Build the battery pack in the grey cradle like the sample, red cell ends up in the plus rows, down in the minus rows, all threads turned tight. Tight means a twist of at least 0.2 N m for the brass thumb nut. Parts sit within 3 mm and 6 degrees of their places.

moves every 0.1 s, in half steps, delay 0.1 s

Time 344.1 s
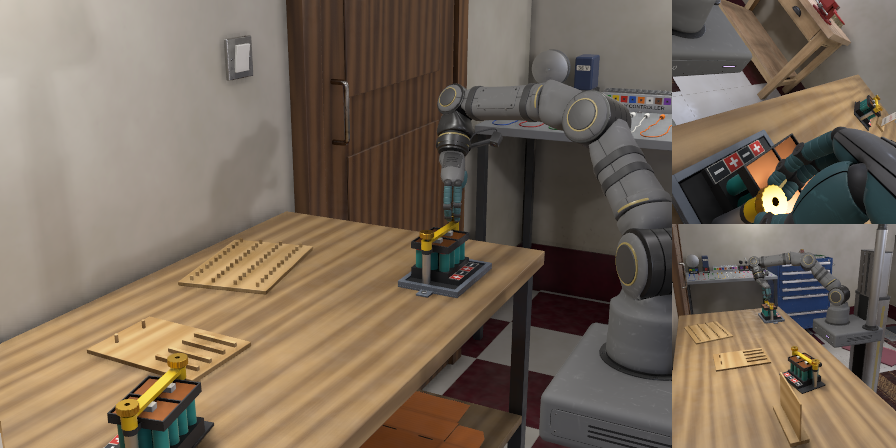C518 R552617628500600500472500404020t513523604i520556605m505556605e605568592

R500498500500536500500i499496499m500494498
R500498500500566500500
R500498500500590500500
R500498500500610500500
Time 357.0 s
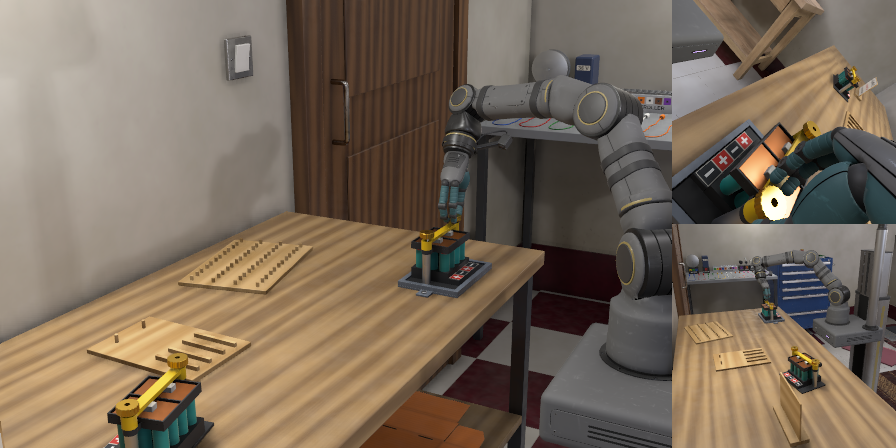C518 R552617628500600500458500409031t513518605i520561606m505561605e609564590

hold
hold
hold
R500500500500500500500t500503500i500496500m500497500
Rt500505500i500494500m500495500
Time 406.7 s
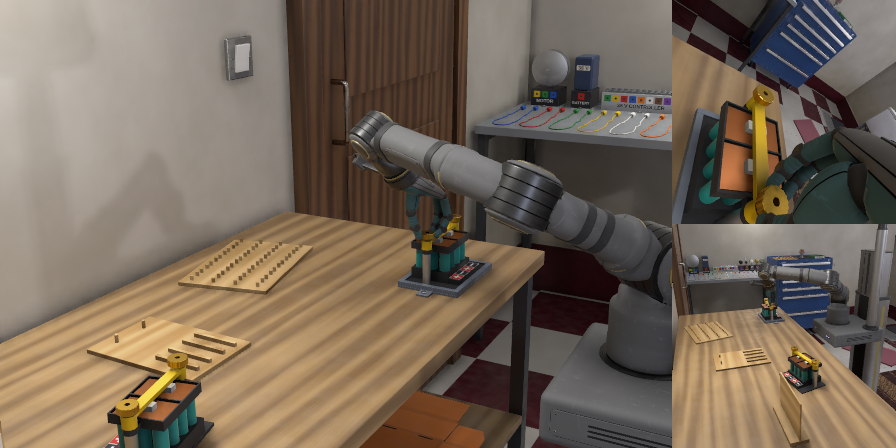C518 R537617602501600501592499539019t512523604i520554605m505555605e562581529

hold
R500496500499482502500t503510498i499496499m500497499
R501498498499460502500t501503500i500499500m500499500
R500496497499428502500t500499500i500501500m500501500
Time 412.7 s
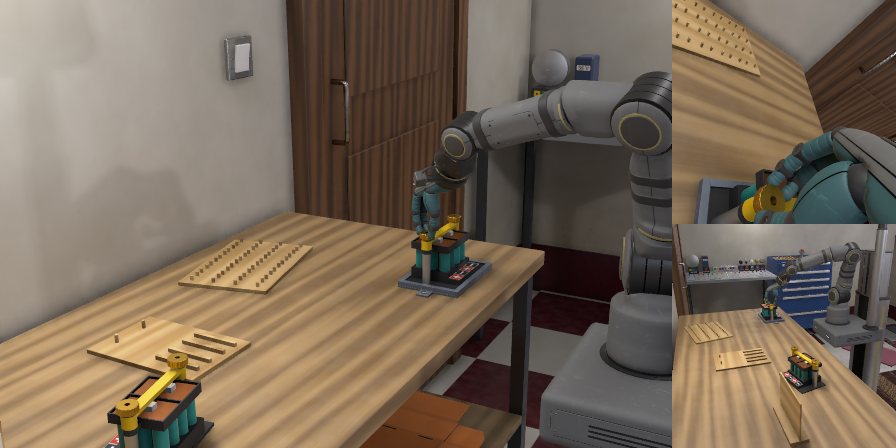C518 R537616602500600500465500594019t513524604i520556605m505555605e602552523

R500502503500636500500
R500500503500634500500
R500500503500632500500
R500500503500624500500
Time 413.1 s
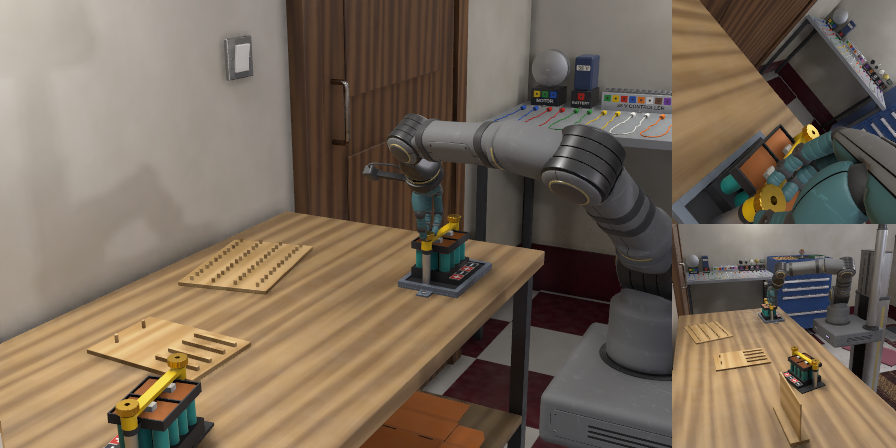C518 R537617602500600500544500590019t514524604i520556605m505555605e579567517

R500500503500606500500
R500500503499582502500
R503500503499550502500
Rt501512497i498494498
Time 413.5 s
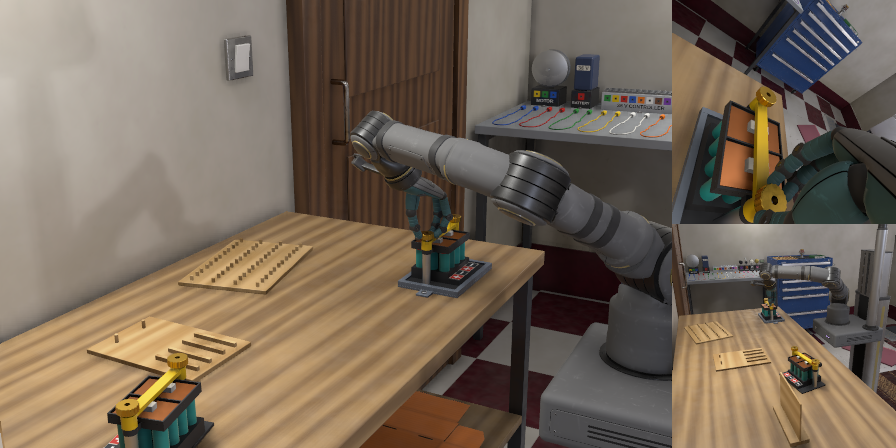C518 R537617602501600501592499539018t514524604i520556605m505555605e564577528

hold
hold
R502498501
R502498501499496502500t500510497i500496499m501497499
R502498501499482502500t500503500i500499500m500499500
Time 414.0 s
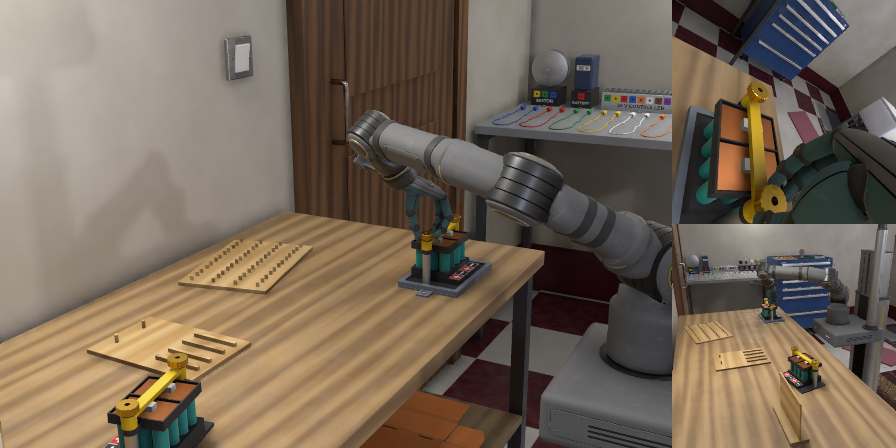C518 R537617602501600500594499533019t514523605i519555605m505554605e563578531

R502498501500460503500t500499500i500501500m500501500
R502498501500430503500t500499500
R500498503502404501500t500499500i500502500m500502500
R500498503500382500500t500498500i500503500m500503500
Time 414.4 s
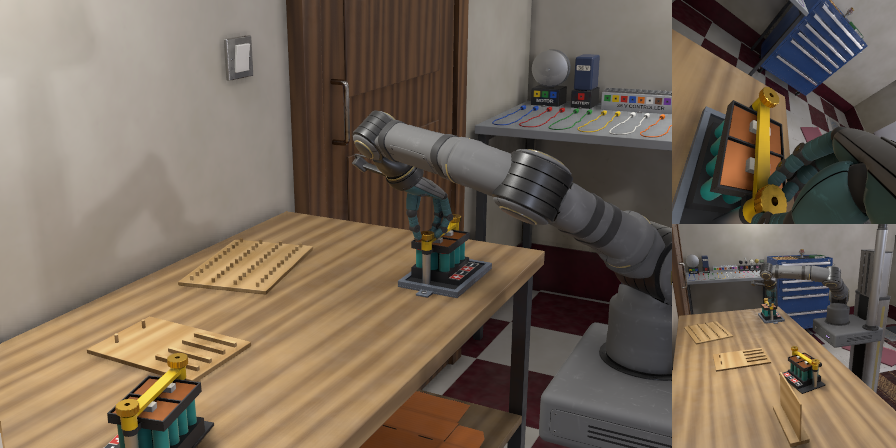C518 R537617602500600500589500546021t514522605i520556605m505555605e566576526

R502498501500372500500t500497500i500504500m500504500
R502498501500366500500i500502500
R502498501502366501500t499497499
R500498503502364501500i500501500m500502500
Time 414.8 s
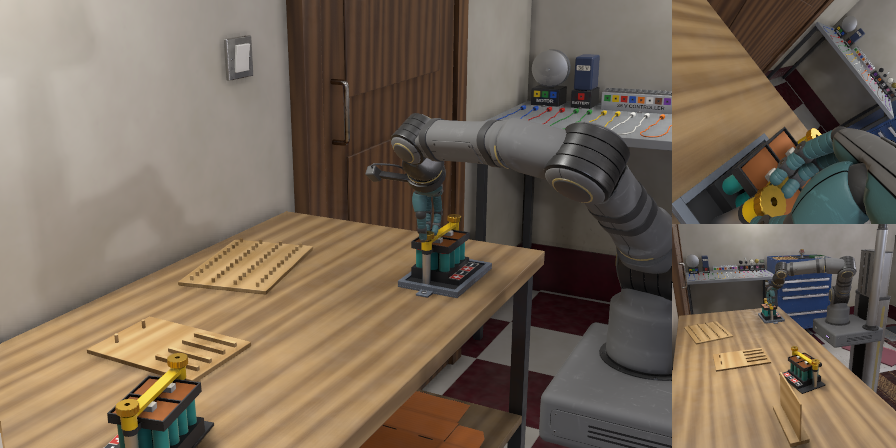C518 R537617602500600499529501596028t514519605i520560605m505559605e582564516

R499498502502366501500t499499500
R499502502500374500500
R499506502501382498500
R500506503501392498500m501500500
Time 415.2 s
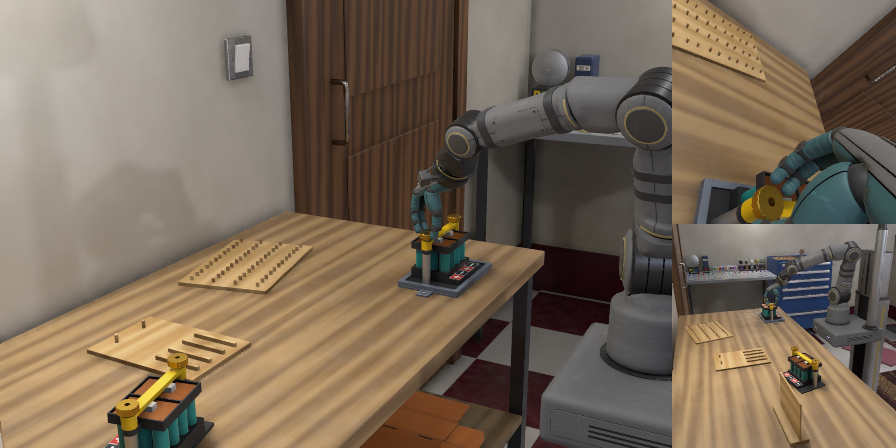C518 R537616602499600500459500591031t513517604i520561605m505561605e607549528

R500504503501396498500
R500500503500394500500
R500498503500386500500
R499498504502376501500
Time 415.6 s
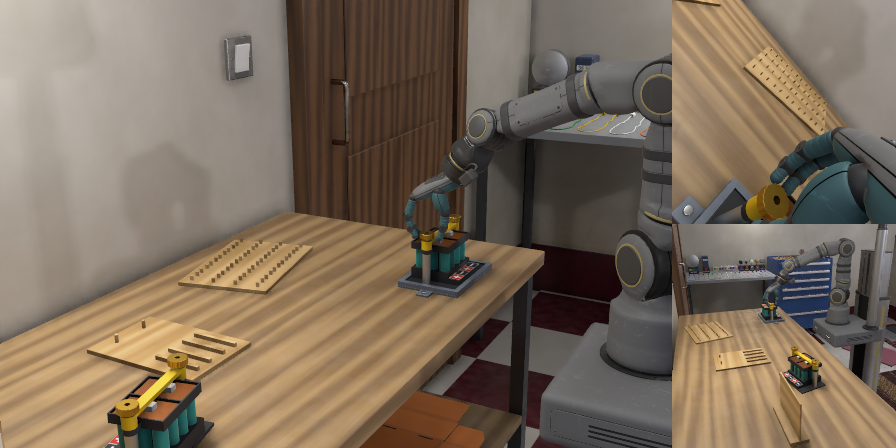C518 R537617602501600499408501540031t513517605i520561605m506561605e615546542

R499498504502368501500
R499498502500364503500
R500500503499364502500e461534615
R502500501500364500500
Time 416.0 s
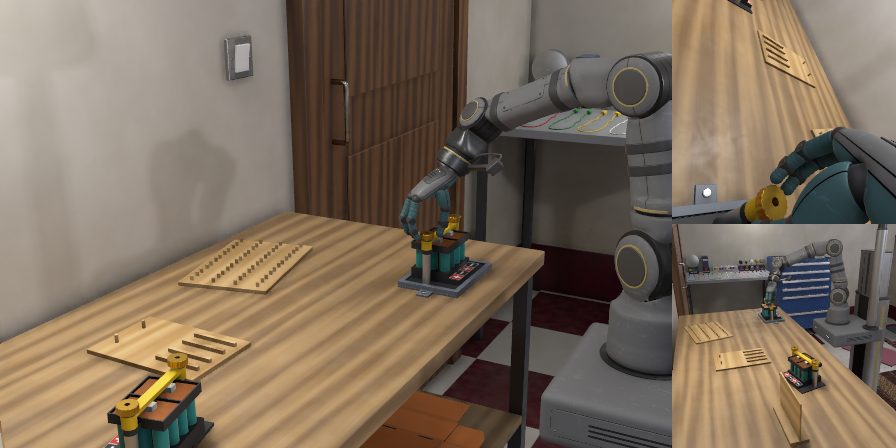C518 R537617602500600500406501465031t513517605i520561605m506561605e610548558

R500500503500366500500
R500500500500370500500
R500500500500376500500
R500500500500394500500
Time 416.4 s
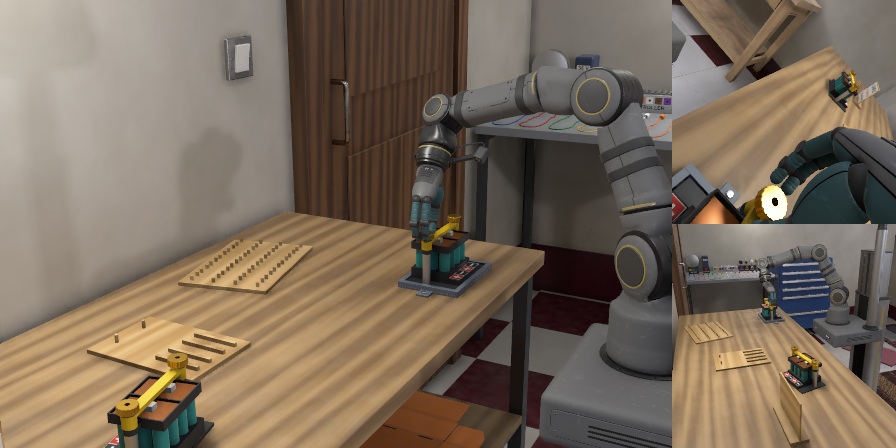C518 R537617602500600500461500408031t513517605i520561605m506561605e601556576

R500500500498418499500
R500500500498452499500
hold
hold
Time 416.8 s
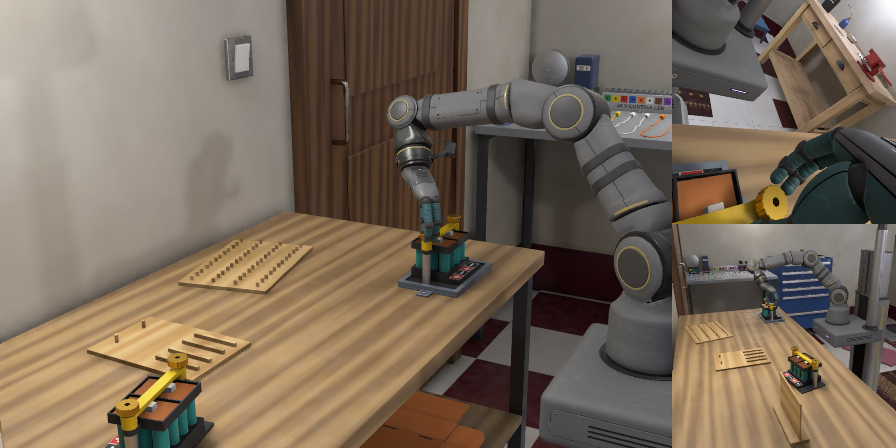C518 R537617602500600500512500401031t513517605i520561605m506561605e593563582

hold
Rt500504500i500498501m500498501
Rt500506500i500496501m500496501
Ri500496500m500495500
Rt500502500i500497500m500497500
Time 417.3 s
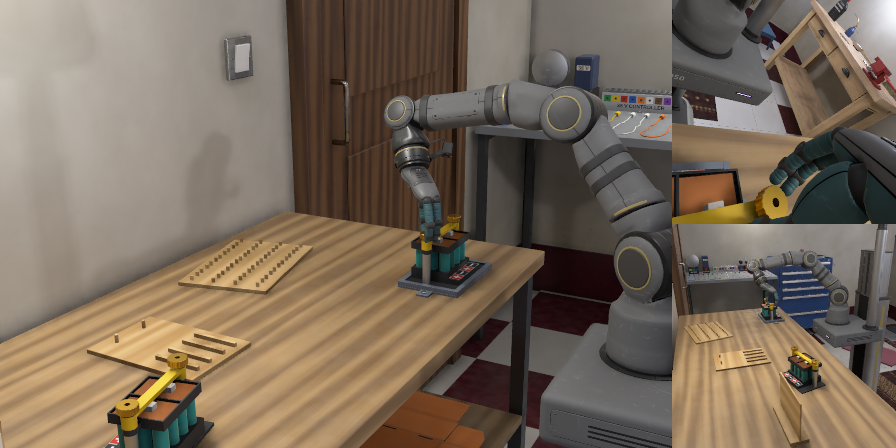C518 R537617602500600500517500401027t513520605i520560606m506559606e593564583

Rt500504499i500497499m500498499
Rt500509498i500496499m499497499
R500498500500502500500t500508498i500497499
R500498500500516500500
R500498500500534500500t501508498i500497499m500497499
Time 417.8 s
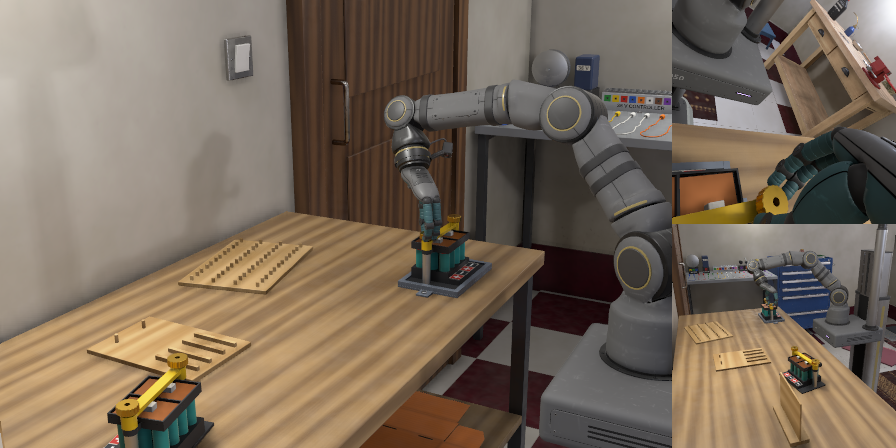C518 R537617602500600500516500401020t513523604i520556605m505556605e593564583

R500498500500564500500
R500498500500588500500t501510497i499495499m500496498
R500498500500608500500
R500498500500620500500m500495499
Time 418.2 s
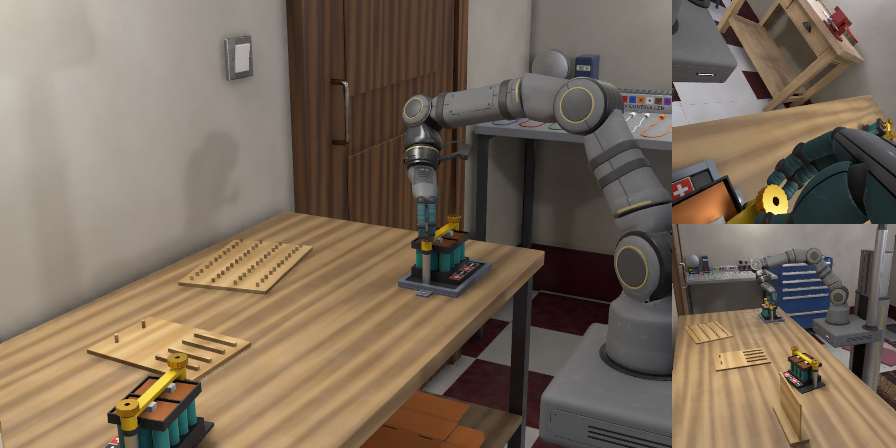C518 R537617602500600500476500403020t513523604i520556605m505556605e598559580

R500498500500626500500t501510498i499495499m500496499
R500498500500628500500t501511498
R500498500502628501500t502512497m500496498
R502498501502628501500t502514496i499494498m500495498
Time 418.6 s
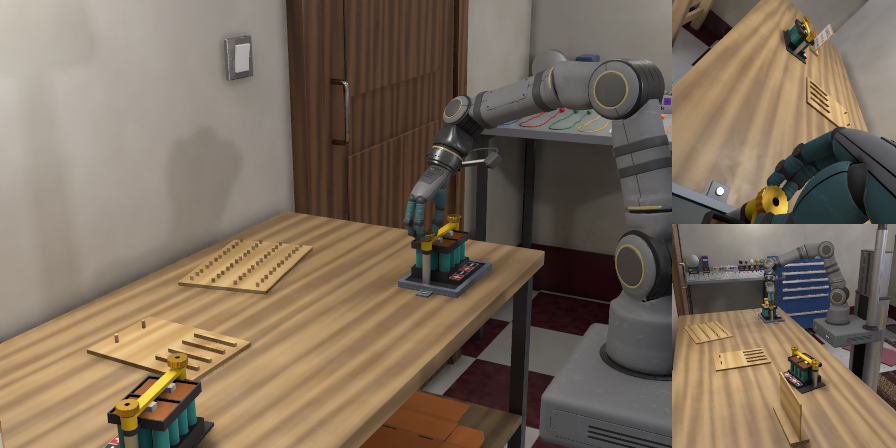C518 R537617602501600500416500446020t512523605i520555605m505555605e607550566

R502498501500628500500
R500498503500626500500
R499498502500616500500i499493498m500494498
R499498502502606501500
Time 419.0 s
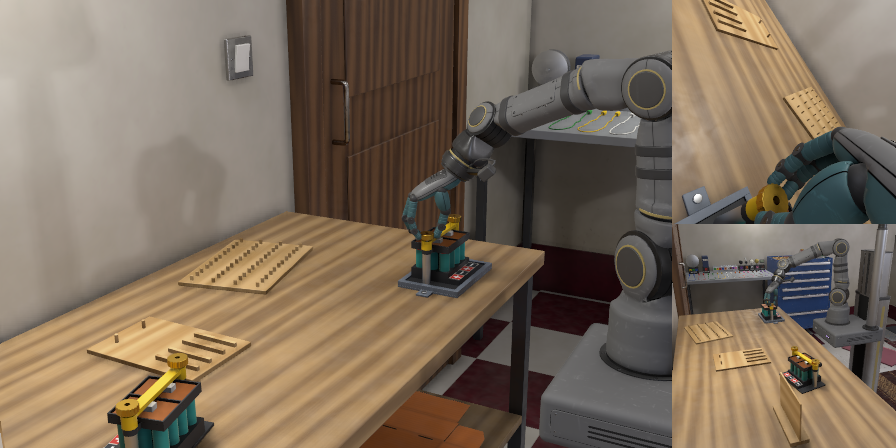C518 R537617602501600500401501510019t513524604i520556605m505556605e613546547

R499498502502596501500e493504438
R499498502502594501500
R499496502499598502500
R499496502499604502500e436524431
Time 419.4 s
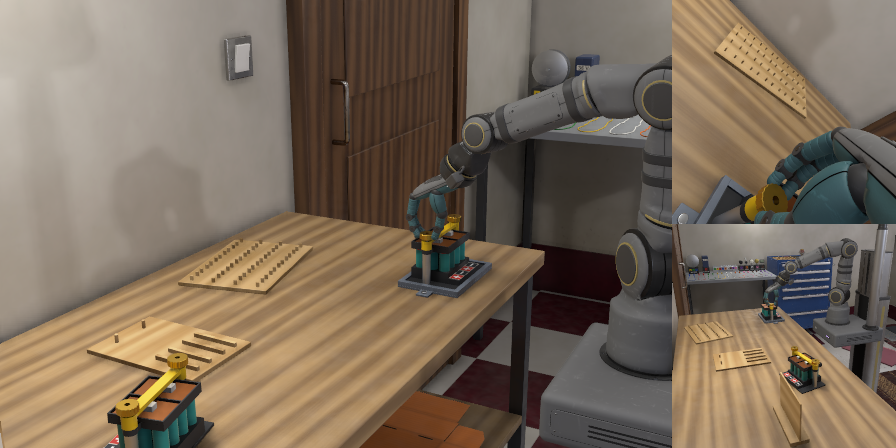C518 R537617602501600500429500571019t513524604i520556605m505556605e613547536

R500496503499614502500
R500498503500622500500
R499500502500628500500
R499500502500630500500
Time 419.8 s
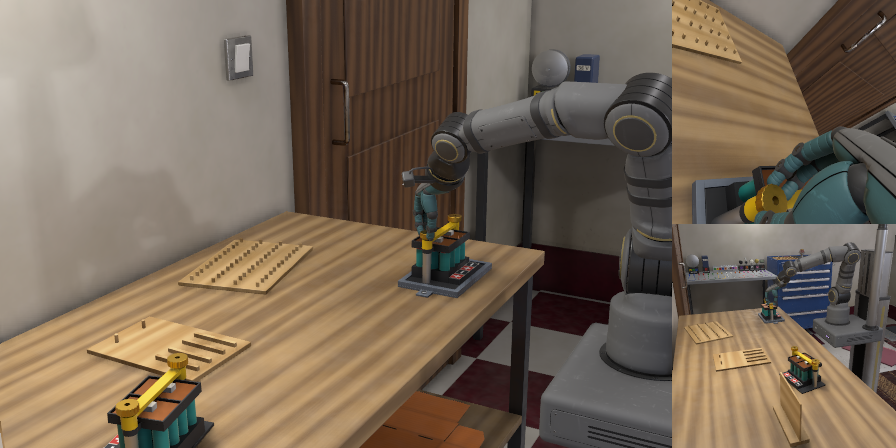C518 R537617602500600500490500600019t513524604i520556605m505556605e600552524

R500500503500630500500
R500500503500628500500
R502498501500626500500
R502498501499618502500
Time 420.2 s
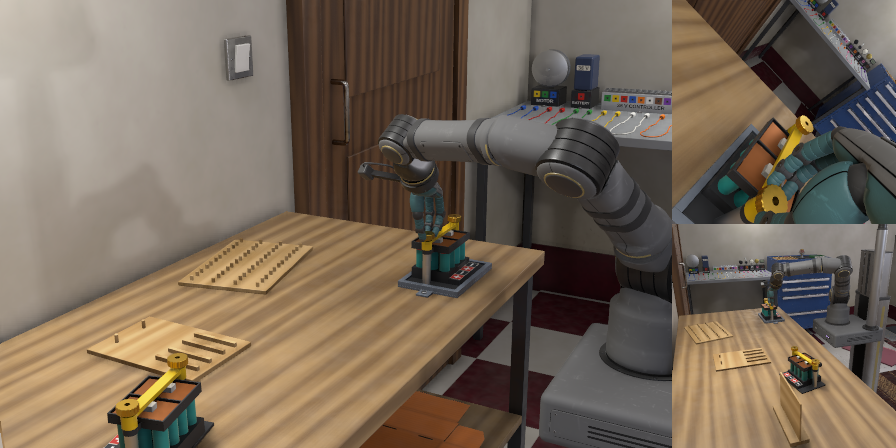C518 R537617602500600500555500583019t513524604i520555605m505556605e578566521

R503498503499600502500
R503498503499576502500
R502496501500546500500
R502496501
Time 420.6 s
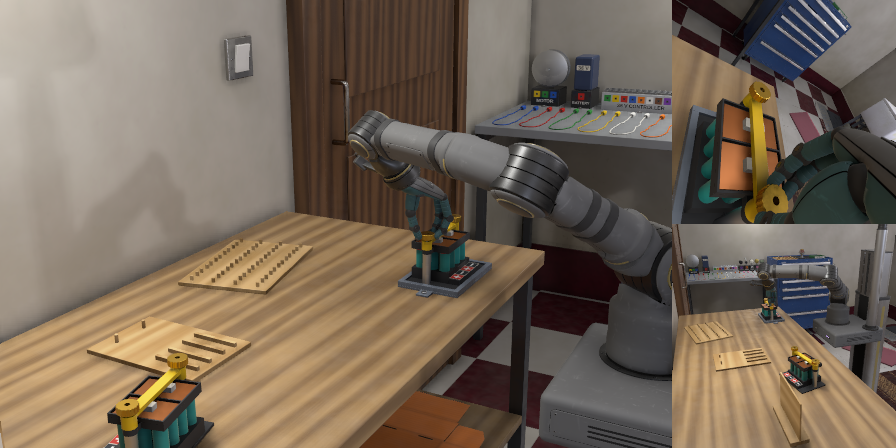C518 R537617602500600500595500530019t513524604i520555605m505555605e565575531

hold
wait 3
R503496503
R504494501
hold
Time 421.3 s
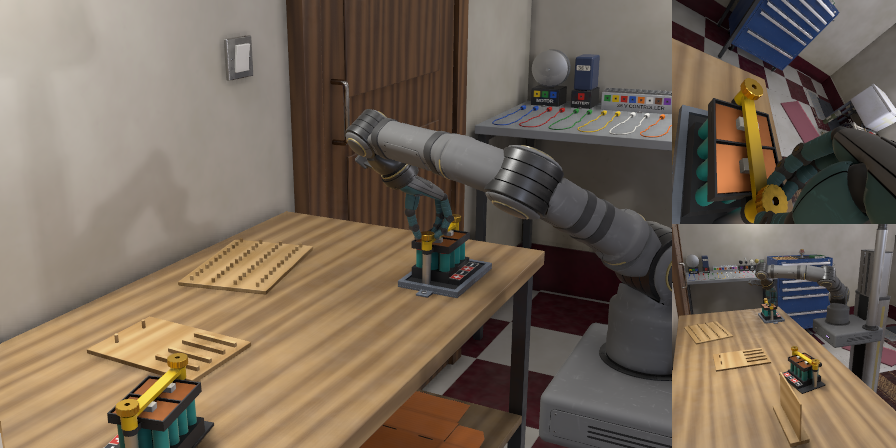C518 R537617602500600500597500526019t513524604i520555605m505555605e563577534

hold
hold
R502496501500484500500t502509498i499495499m500496499
R502496501500464500500t501503500i500498500m500499500
R502496501500436500500t500499500i500501500m500501500
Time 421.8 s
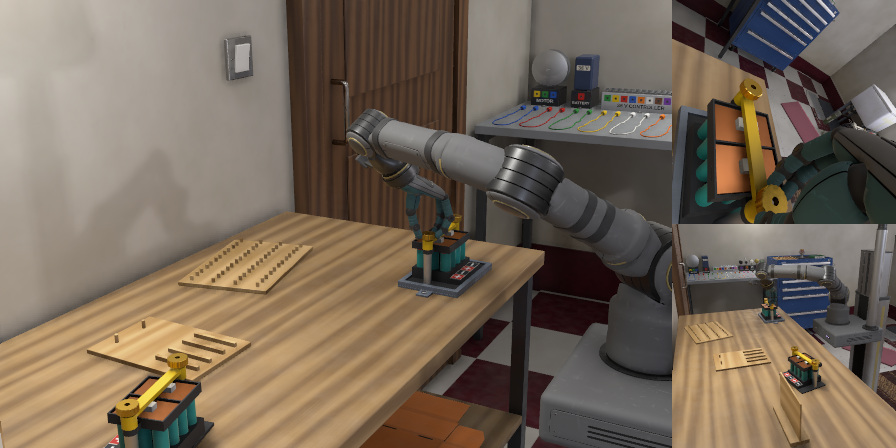C518 R537617602500600500596500527019t513524604i520555605m505556605e564576533

R502496501500412500500t499499500i500501500
R502498501500392500500t499499500i500503500m500502500
R502500501500380500500t499498500i500503500m500503500
R502500501500374500500t499497500i500504500m500504500e617420467
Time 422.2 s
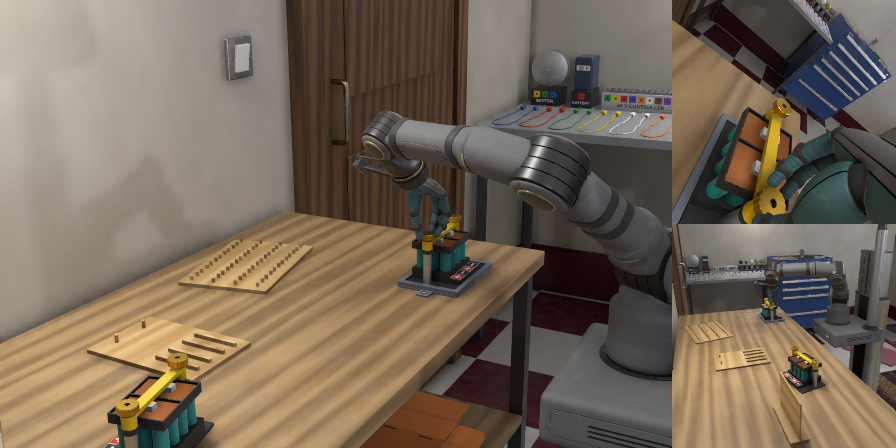C518 R537616602500600500573500568023t514521605i520557605m505557605e572570523

R500500500500372500500t499497499i500502500
R500498500500370500500
R499500502500372500500t500499500i500501500
R499502502500376500500
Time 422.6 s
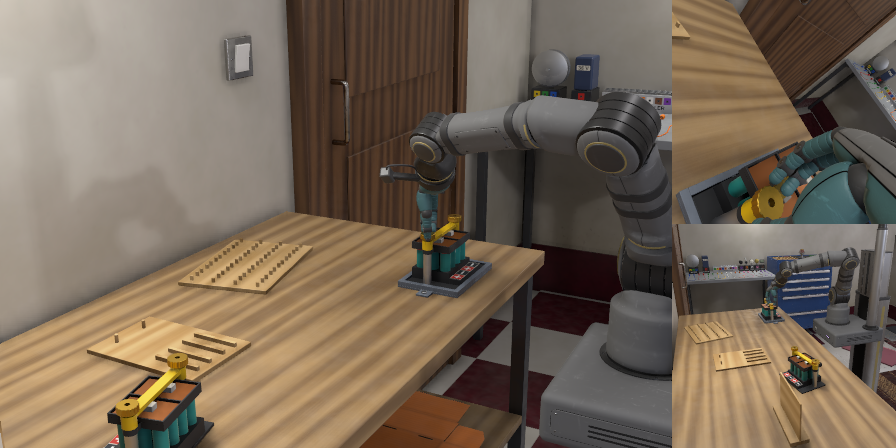C518 R537616602500600500505500600029t513518604i520560605m505561605e593556521

R499504502502382501500
R499504502502392501500
R500502503502402501500
R500500503501408498500
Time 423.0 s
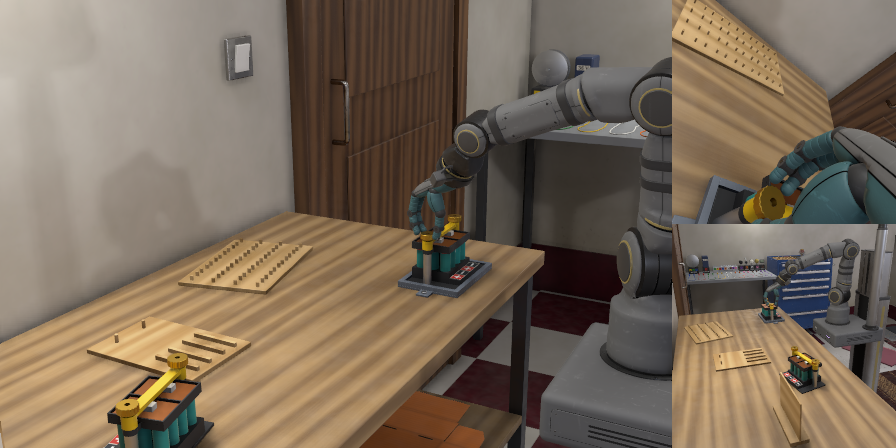C518 R537616602500600499444500583030t513518605i520561605m505561605e612547533

R500498503501406498500
R500498503501396498500
R499498504500386500500
R499498504502378501500
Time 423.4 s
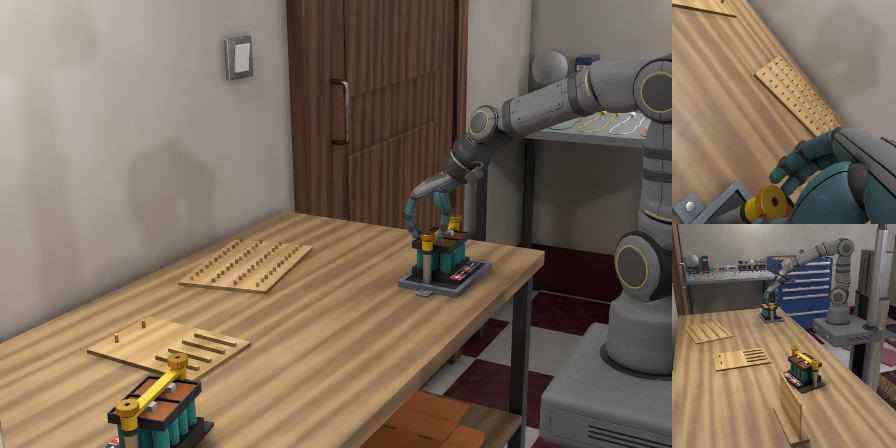C518 R538617602501600500405501532030t513518605i520561605m505561605e615546543

R499500504500374503500
R499500502500370503500
R499500502500370500500e455534606
R500500500500370500500
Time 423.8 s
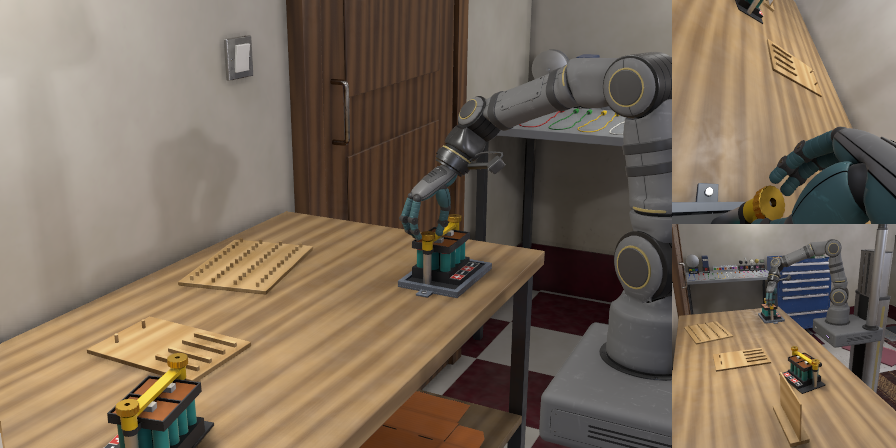C518 R537617602500600500405500468030t513518605i520561605m505561605e609548559

R502500501500372500500
R502500501500376500500
R500500500498384499500
R500500500498402499500
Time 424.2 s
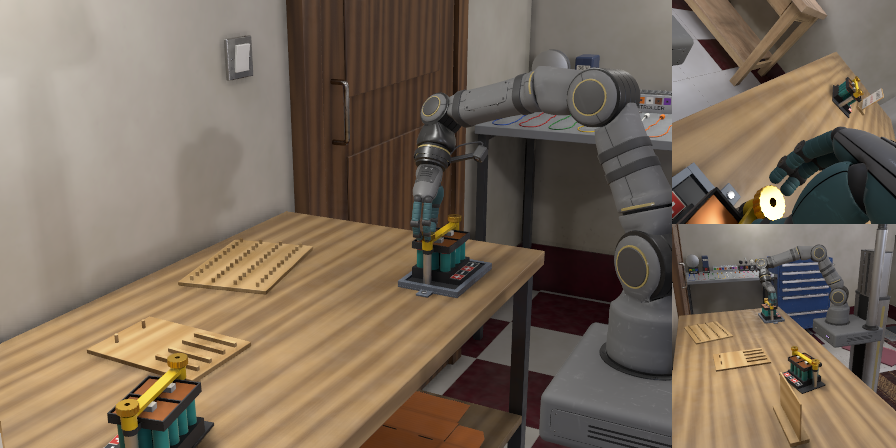C518 R537617602500600500456500410030t513518605i520561605m505561605e600556575

R502500501498424499500
R500500500500454500500
hold
R500498500
